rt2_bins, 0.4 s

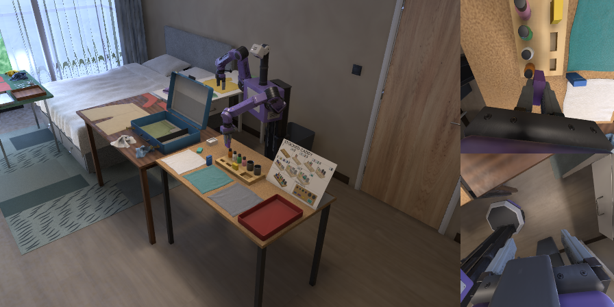R 179 -485 1112, 0 0 -100, 0 -100 0, 94. L 460 231 986, 0 -1 -100, 100 0 0, 20. Base. Camera 1431 2231 2207, -38 -77 -51, -90 44 1

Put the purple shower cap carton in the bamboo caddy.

0 128 128 128 128 128 128 0 147 179 112 127 129 162 206 128 128 128
